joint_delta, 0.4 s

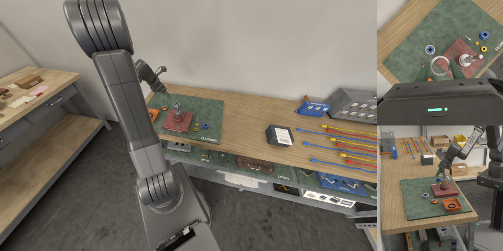R joints 7 37 90 -38 52 -80, 563 -222 208, 6 -50 -87, -99 -12 0, 51. Torso joints 532. Base. Camera -100 -36 708, 56 -29 -77, -46 -89 0

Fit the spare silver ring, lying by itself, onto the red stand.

R541400594500488462496 B500500500
